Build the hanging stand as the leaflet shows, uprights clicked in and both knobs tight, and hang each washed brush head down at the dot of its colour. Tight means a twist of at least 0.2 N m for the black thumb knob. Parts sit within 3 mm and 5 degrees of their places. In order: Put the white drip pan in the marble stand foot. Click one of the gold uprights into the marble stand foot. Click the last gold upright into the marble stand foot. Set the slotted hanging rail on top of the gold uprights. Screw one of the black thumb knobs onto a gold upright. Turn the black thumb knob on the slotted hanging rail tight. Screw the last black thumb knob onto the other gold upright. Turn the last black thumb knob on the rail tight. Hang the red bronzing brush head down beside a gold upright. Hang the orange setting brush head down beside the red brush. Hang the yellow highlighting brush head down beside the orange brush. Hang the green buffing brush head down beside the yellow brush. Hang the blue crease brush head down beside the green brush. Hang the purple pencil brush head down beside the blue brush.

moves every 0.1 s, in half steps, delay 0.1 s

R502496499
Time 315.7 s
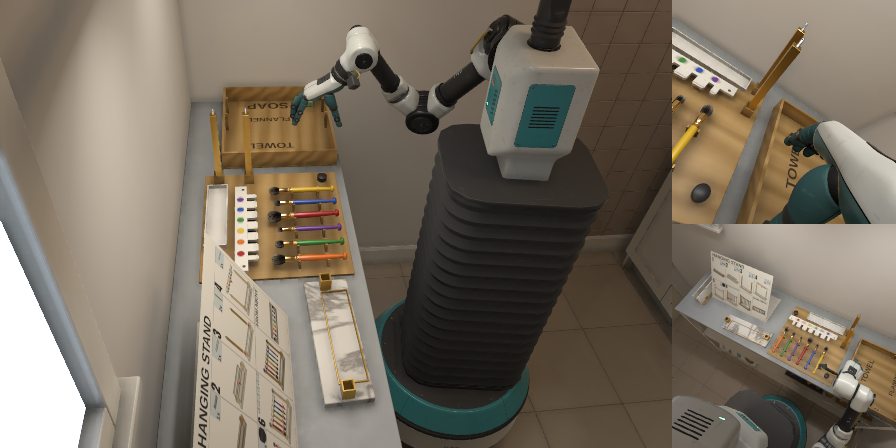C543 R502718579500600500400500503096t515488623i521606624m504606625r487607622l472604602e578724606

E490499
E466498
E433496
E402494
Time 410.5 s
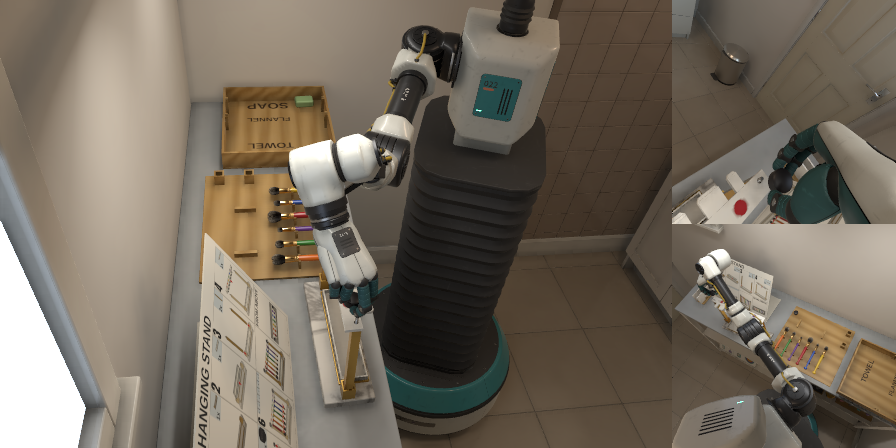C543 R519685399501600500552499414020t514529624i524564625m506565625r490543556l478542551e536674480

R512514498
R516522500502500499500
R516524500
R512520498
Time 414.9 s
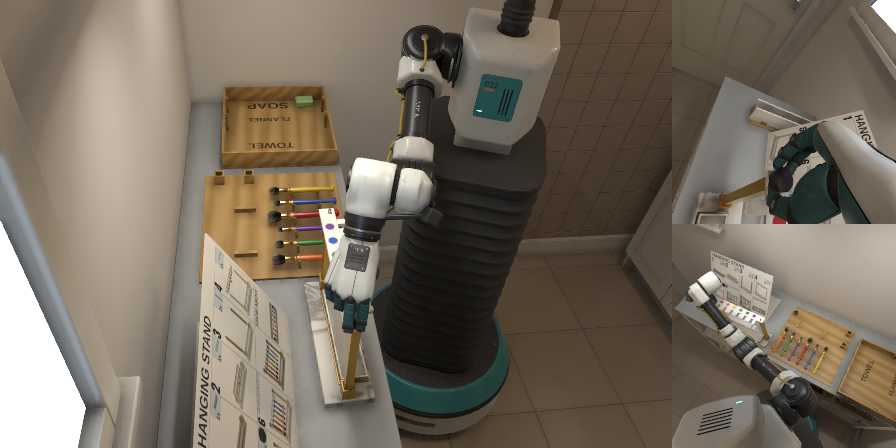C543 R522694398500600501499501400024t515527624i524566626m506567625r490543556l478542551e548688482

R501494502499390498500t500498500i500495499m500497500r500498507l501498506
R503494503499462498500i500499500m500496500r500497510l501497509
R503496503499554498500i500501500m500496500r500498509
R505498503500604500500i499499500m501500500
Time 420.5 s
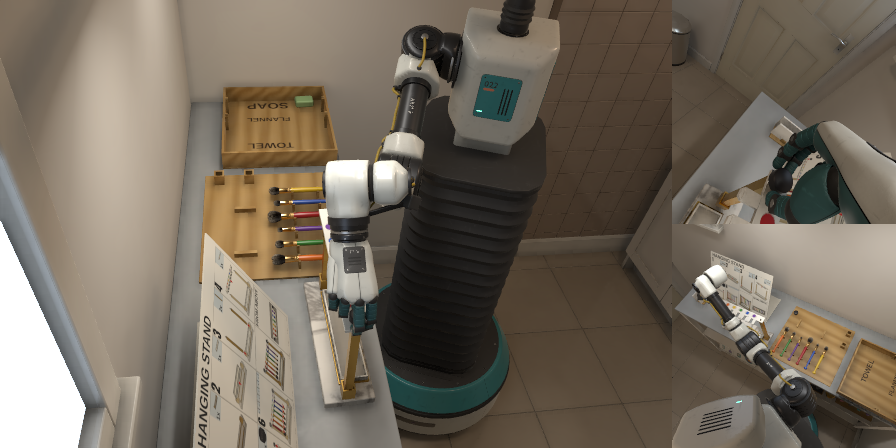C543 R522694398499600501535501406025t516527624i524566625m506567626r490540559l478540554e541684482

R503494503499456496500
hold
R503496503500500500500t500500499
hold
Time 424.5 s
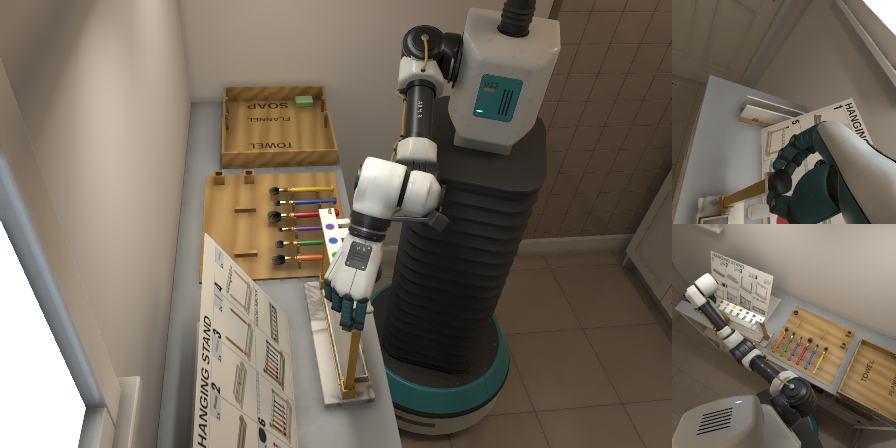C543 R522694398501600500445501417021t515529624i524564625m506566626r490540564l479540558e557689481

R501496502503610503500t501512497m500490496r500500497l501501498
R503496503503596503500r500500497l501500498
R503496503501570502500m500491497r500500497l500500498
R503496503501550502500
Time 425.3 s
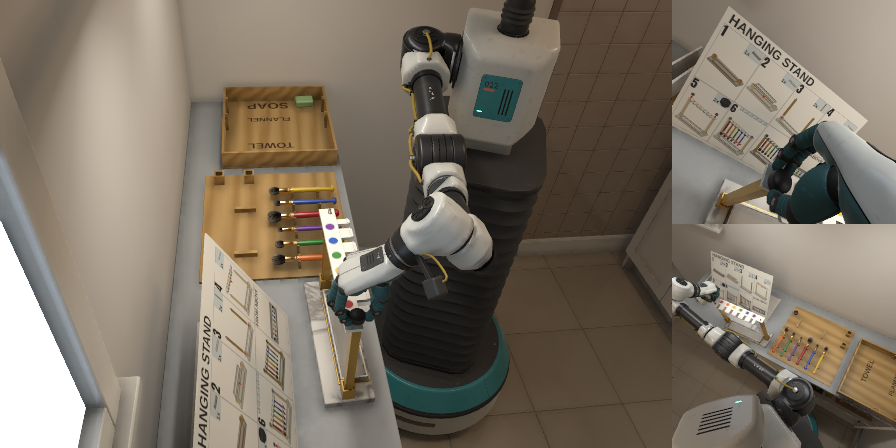C543 R522694398501600501400501502020t515529624i524563625m506565626r491541558l479540553e561664474

R504496505500476500500t500499500i500501500m500501500l500500501
R504496505500460500500t500497500i500503500m500503500r500499501
R504496505498458501500m500502500
R503496503498458501500
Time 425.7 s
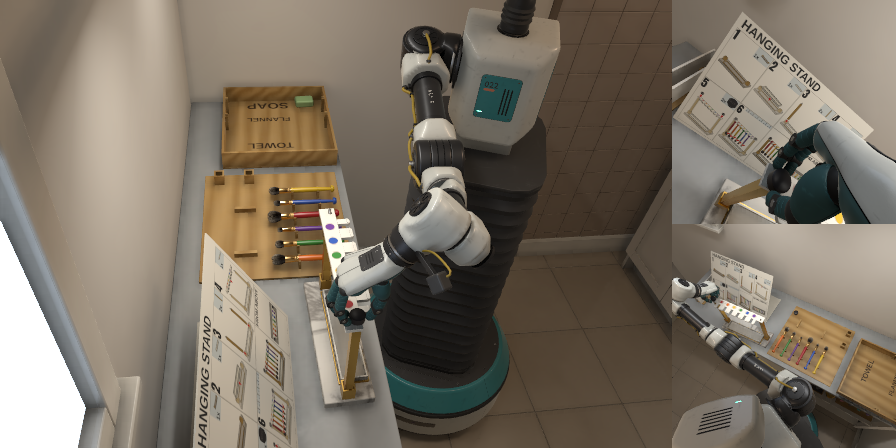C543 R522694398500600500402500479026t516526624i524567625m506568626r491540559l479540554e562675476

R503498503500446500500
R501498502500420500500i500499500
R501498502499400498500t500501500
R501496502499388498500
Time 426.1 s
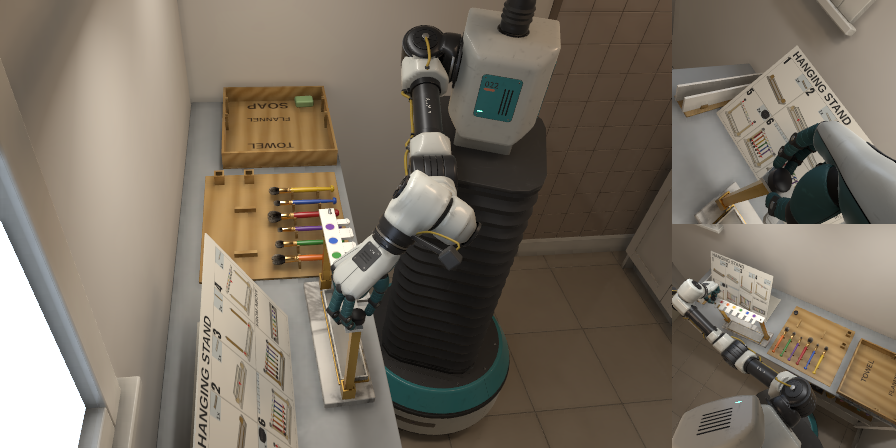C543 R522694398501600500429501430026t515526624i524567625m506568626r491540559l479540554e560687480

R501496504500386500500
R501496502500384500500i500501500r500500502l500500502
R503496500499382498500
R501494502499382498500
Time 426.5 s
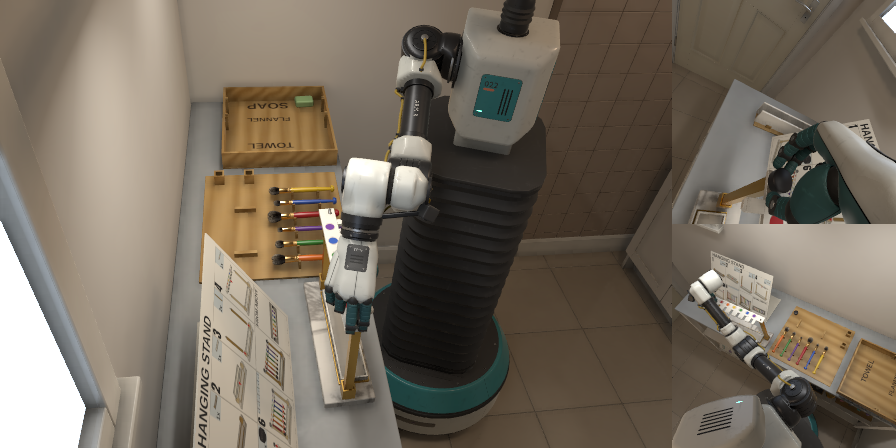C543 R522694398500600501508501400026t516526624i524567625m506568626r491540561l478540555e546687482

R501494504499412498500t499499500i500496500m500494499r499500505l501499504
R503494503500500497500
R504498502502578499500i500496500m500494500
R505498503500612500500t500503500i499500500m500499500
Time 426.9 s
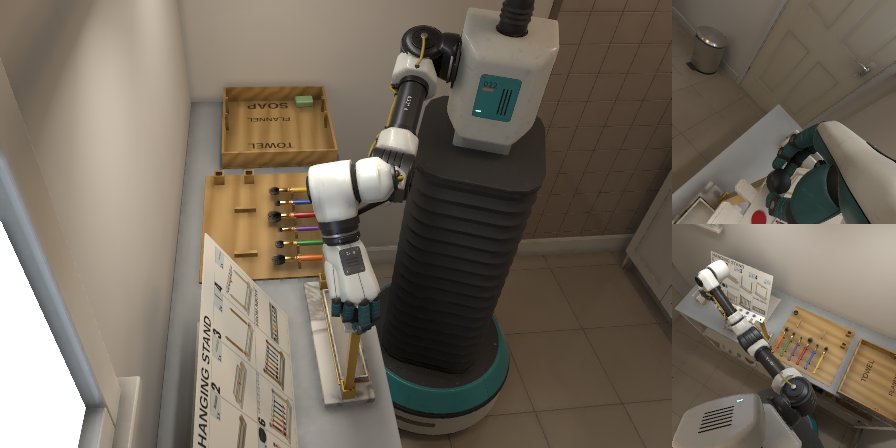C543 R522694398501600501517501401024t514525624i524564625m507564626r490540565l479539559e544686482

R504496505501620502500t501509498i499498499m500497498r500501499l500501499
R501498504501618502500t502514497i499496499m499494497r500500497l500500497
R500498503501618502500i499494498m499492496l501500497
R501496502503614503500t501512497i499493498m499490496r500500497l501500497
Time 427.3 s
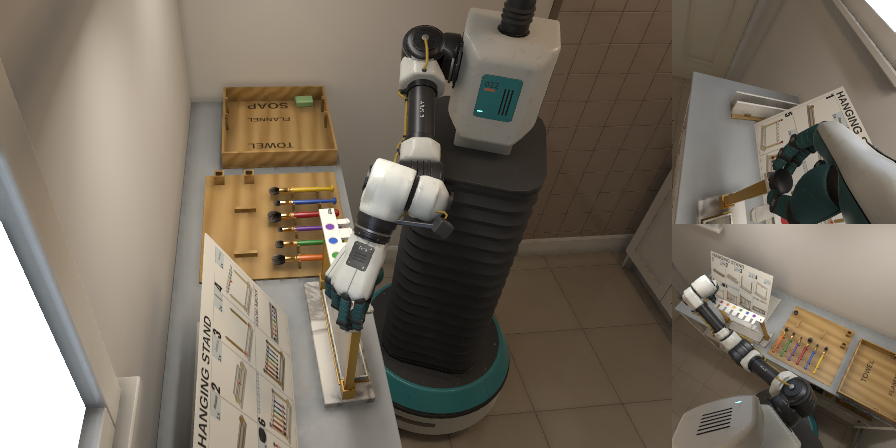C543 R522694398502600500435501424021t516529624i524564625m506566626r490540563l479539557e559687481

R501496502503604503500t500511497m500491497r500500497
R503496503501582504500l500500498
R502496506500556503500r500501497l500500498
R502496506501544502500
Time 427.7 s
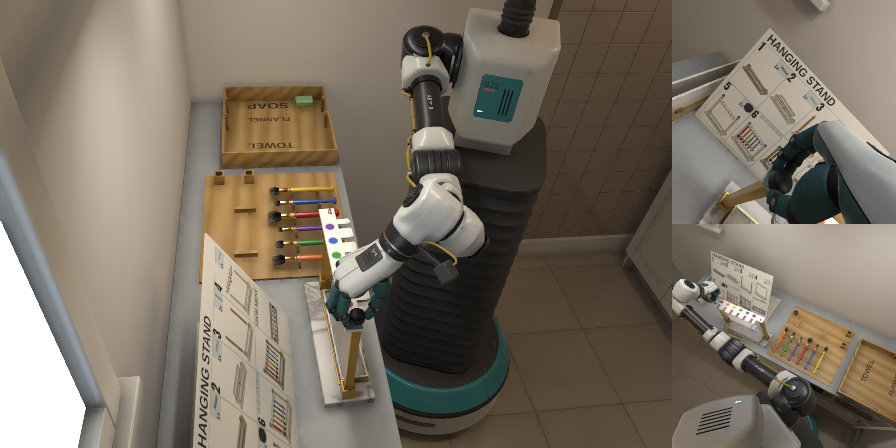C543 R522694398500600500403500476020t516529624i524564625m507565626r490540560l479539554e562677477

R503496503503542500500t499512497r500501497l500501498
R503496503502542499500
R504496505500524500500t500506499i500497500m500496499r500500499
R504496505500490500500t501500500i500501500m500499500r500500501l500499501
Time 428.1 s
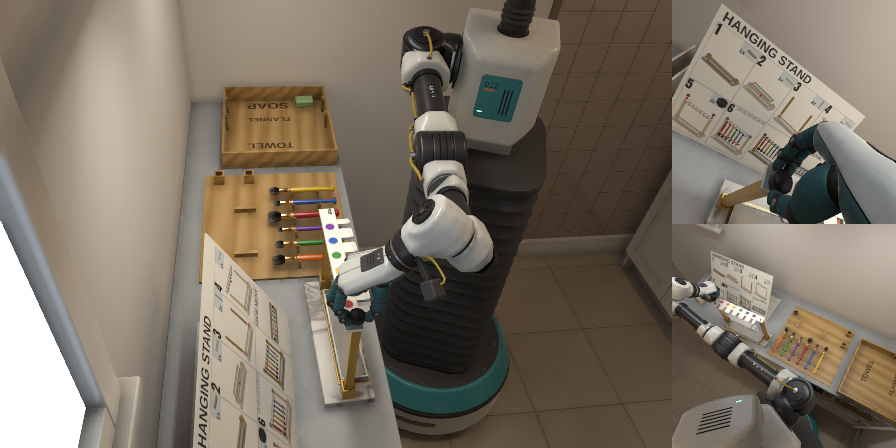C543 R522694398500600500400500503021t515529624i524563625m507566626r490541557l478540552e562664475

R504496505500466500500t501498500i500502500m500502500
R504498505500456500500
R504496505500456500500
R503496503500454500500
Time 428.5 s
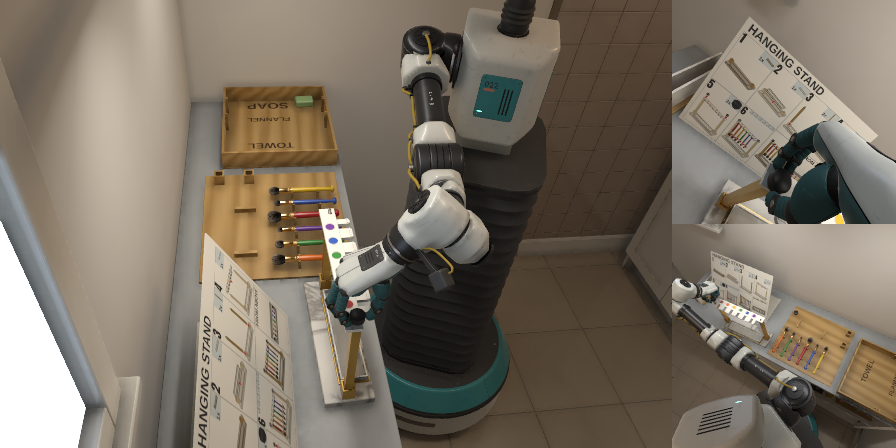C543 R522694398500600500402500478025t516527624i524566625m507567626r490541559l478539554e562674476

R501498502500432500500t500501500
R503498503500406500500
R503498503500392500500
R501496502500386500500
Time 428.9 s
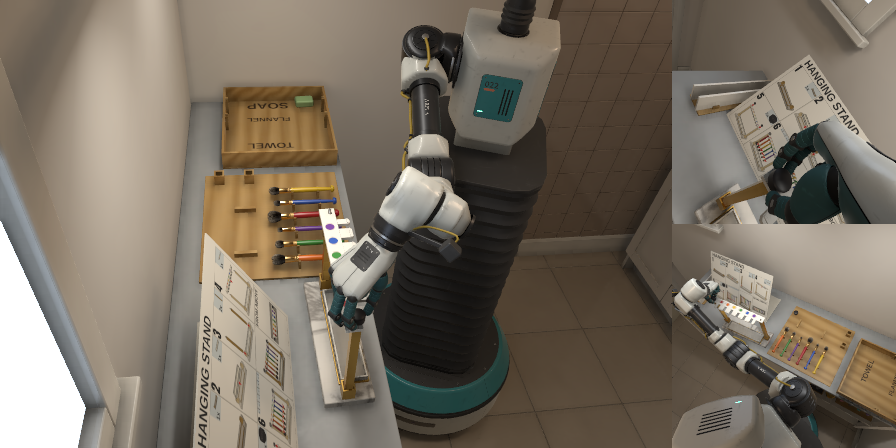C543 R522694398500600501438501421025t516527624i524566625m507568626r490541559l478539554e559688481

R501496502499384498500
R501496502499382498500
R501494502499384498500
R501494502499386498500
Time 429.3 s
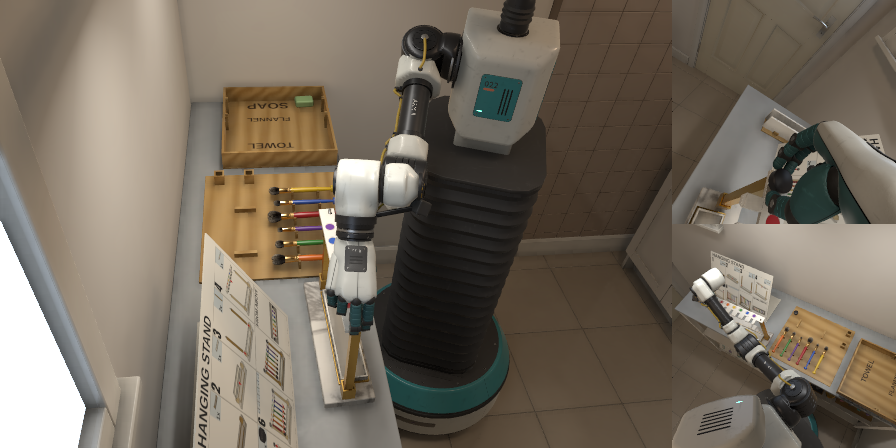C543 R522694398500600501521501402025t516527624i524566625m507568626r490541559l478539554e544686482

R500494503499424498500
R503494503500470497500t499501499
hold
R503496503t499502499
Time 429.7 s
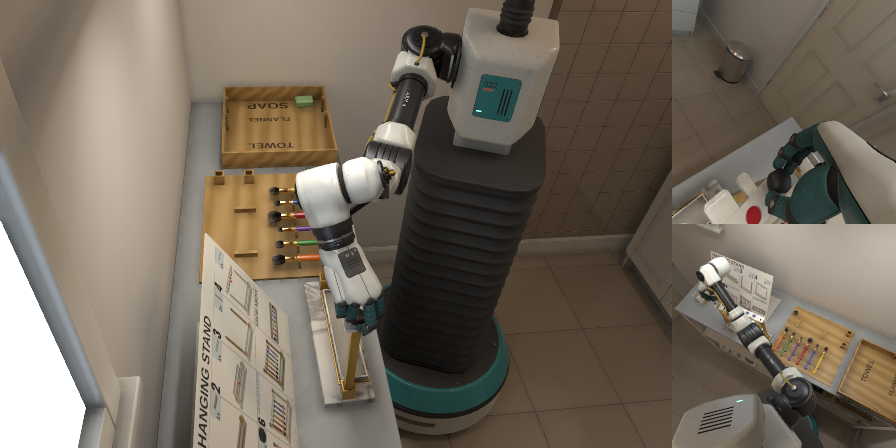C543 R522694398500600500553500415025t516527624i524566625m507568626r490541559l478539554e538679481

R503496503500500500500
hold
R501498502500518500500t499498501i500496501m500494500r500500508l501500506
R501498502501564502500i500496500
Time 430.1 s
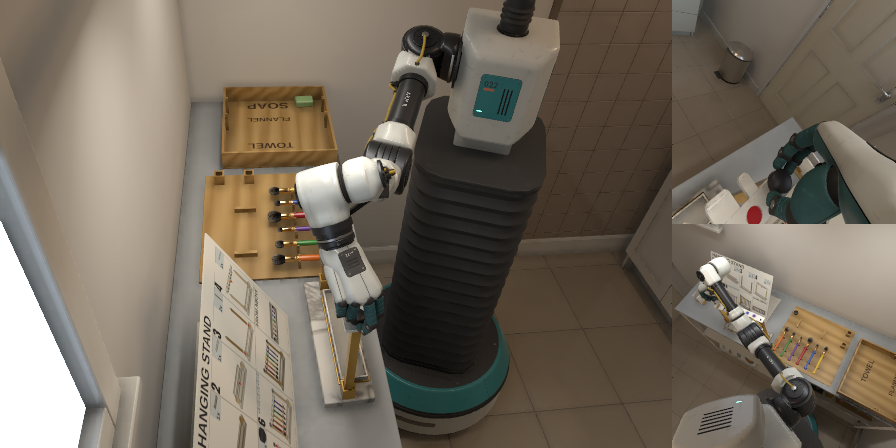C543 R522694398500600500549500413024t515527624i524565626m507567626r490540560l478539555e538680481

R504498502501600502500t500497501i500501500m499494500r500500506
R505498503500614500500t500504499i499498499m499498498r500500501
R503496503501616502500t501510498i499495499m499496497r500500497l500500498
R501496504501616502500t501515496i499492498m500493496
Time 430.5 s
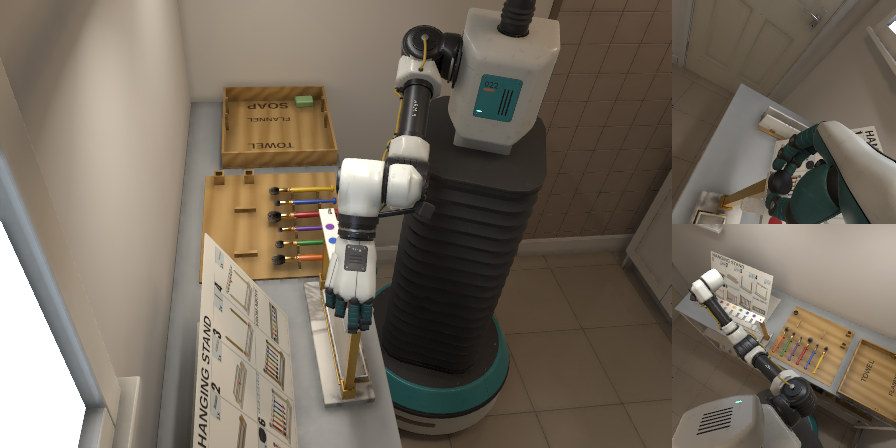C543 R522694398502600501470501404022t515528624i524564625m506566626r490540565l479539559e553689482

R503496503501616504500t501512497m500492497r500500497l501500497
R503496503503612503500t501512497i499492498m500491497r500500497l501501497
R503496503503600503500r500500497
R503496503501578502500r500500497l500500498
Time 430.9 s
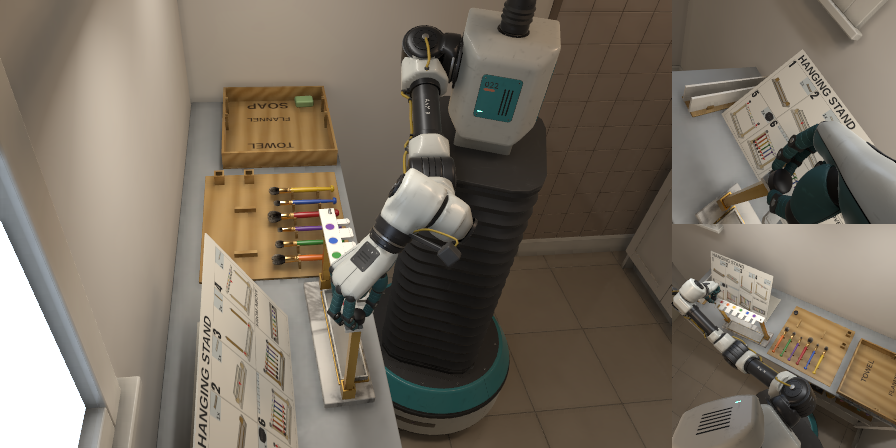C543 R522694398501600500410501457020t515529624i524563626m507565626r490540561l479540555e562682478

R503496503501556502500r500500497l500500498
R504496505501544502500
R504496505501542502500r500501497l500501498
R503496503502542499500t501511497i498494498m499492497
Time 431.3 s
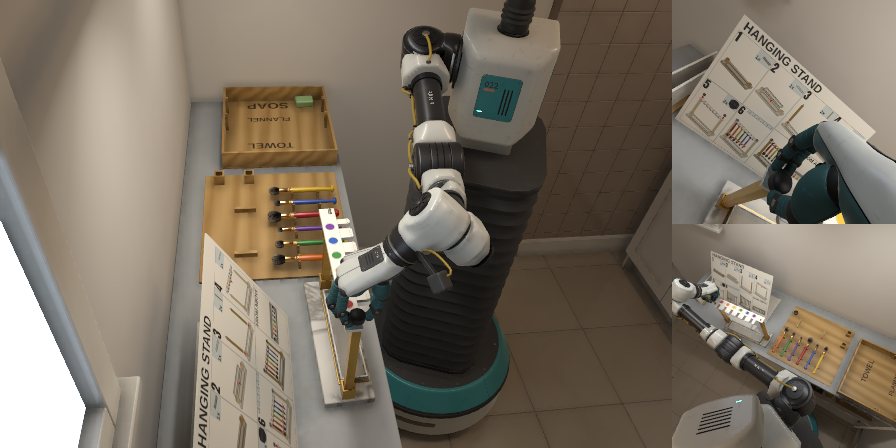C543 R522694398500600500400500493020t515528624i524563626m507565626r490540558l479540553e562670475

R503496503502516499500t501505499i499497499m500496499r499500500
R504496505500482500500t500499500i500501500m500501500r500499501l500499501
R504496505500464500500t500498500i501503500m500503500
R504496505500458500500t499498500r500500501
